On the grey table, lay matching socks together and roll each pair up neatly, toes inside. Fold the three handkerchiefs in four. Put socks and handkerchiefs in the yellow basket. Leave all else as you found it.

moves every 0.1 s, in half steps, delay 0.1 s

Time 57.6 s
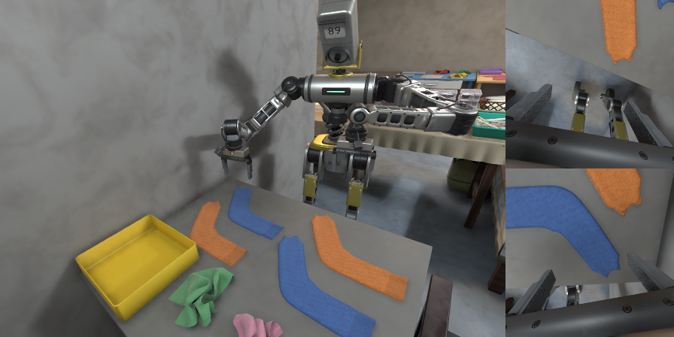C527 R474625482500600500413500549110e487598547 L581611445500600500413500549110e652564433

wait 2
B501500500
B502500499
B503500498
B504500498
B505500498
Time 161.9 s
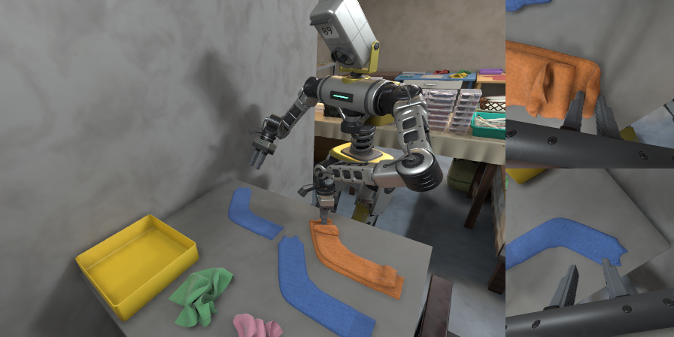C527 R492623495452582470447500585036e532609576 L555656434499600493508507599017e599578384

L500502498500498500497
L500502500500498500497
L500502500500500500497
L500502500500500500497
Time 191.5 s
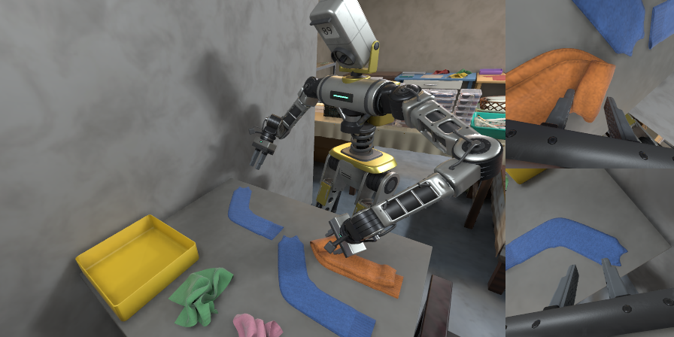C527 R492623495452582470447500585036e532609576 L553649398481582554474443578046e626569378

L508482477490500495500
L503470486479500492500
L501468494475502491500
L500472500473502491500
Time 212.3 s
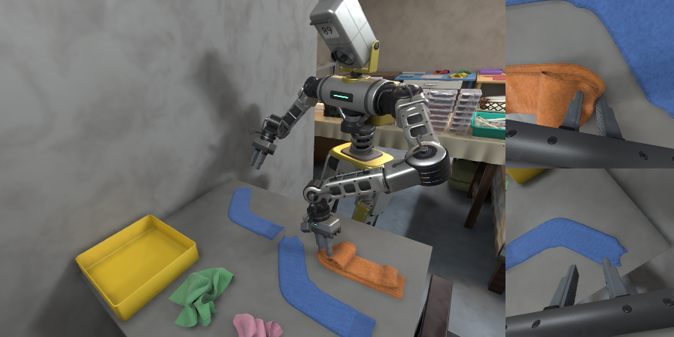C527 R492623495452582470447500585036e532609576 L547655394515597481441524577018e601573382

L500500500500500500497
hold
L500500500500500500497
hold
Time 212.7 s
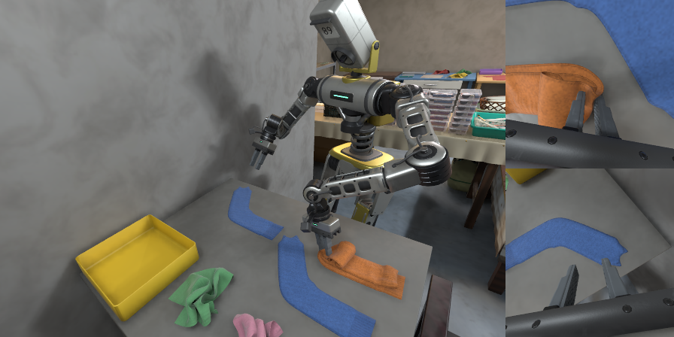C527 R492623495452582470447500585036e532609576 L547655394515597481441524577012e601573382

L500502500502500500497
hold
L500502500500500500497
hold
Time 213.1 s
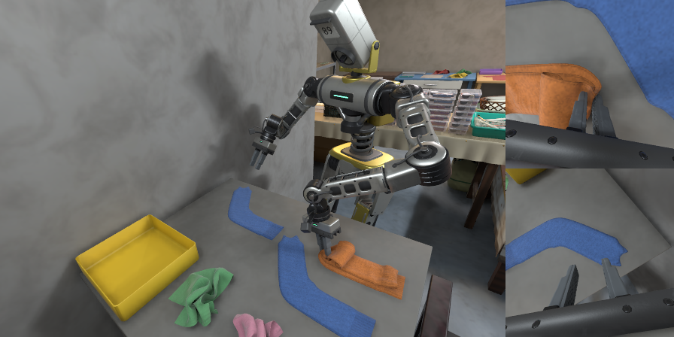C527 R492623495452582470447500585036e532609576 L547655394515597481441524577006e601573382

hold
hold
hold
hold
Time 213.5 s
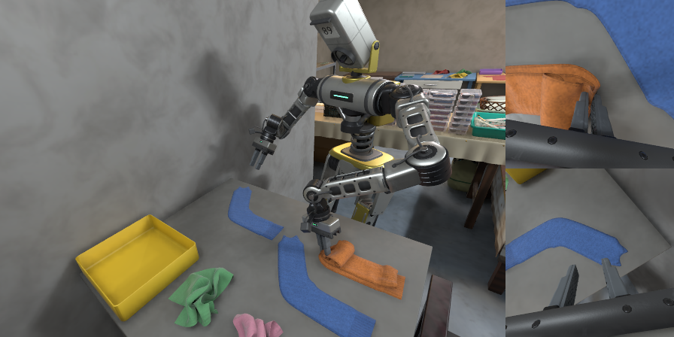C527 R492623495452582470447500585036e532609576 L547655394515597481441524577006e601573382

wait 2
Le508518503
Le517536508
Le519542510
Le519542512
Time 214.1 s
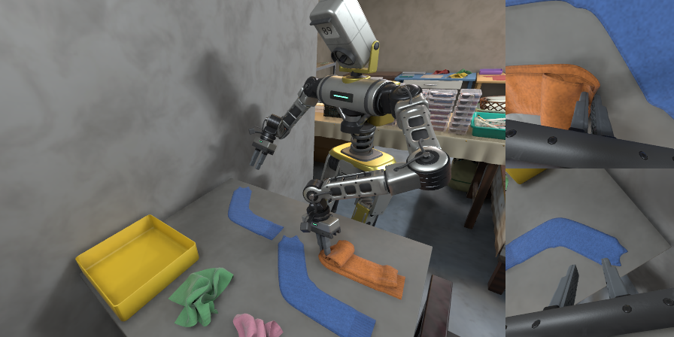C527 R492623495452582470447500585036e532609576 L547655394515597481441524577006e603576382

Le517542514
Le516544518
Le516544520
L500502500e514544521
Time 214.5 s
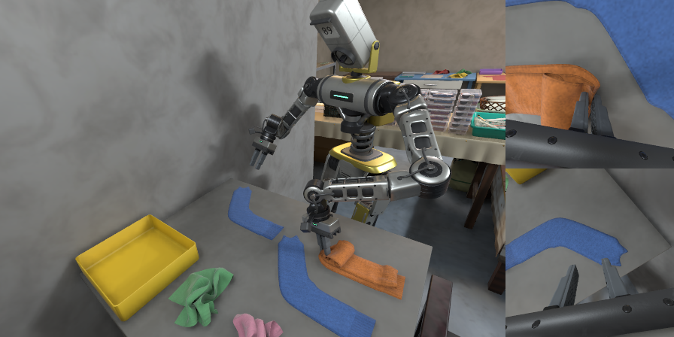C527 R492623495452582470447500585036e532609576 L547655394515597481441524577006e607585385

Le512544523
Le512544525
Le509544529
Le509540529
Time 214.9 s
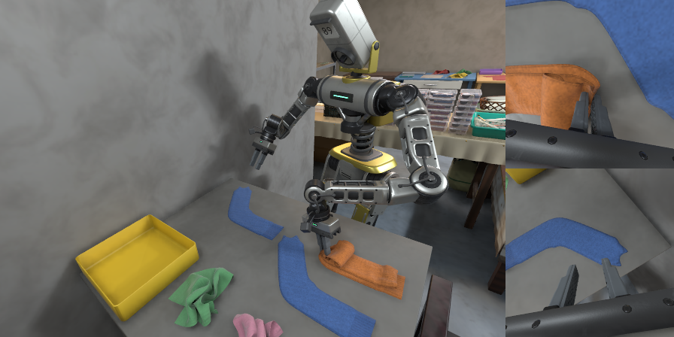C527 R492623495452582470447500585036e532609576 L547655394515597481441524577006e609594390

L502496498502498502500
L504488496506498505500
L509476493513496509500
L513466491519492516500
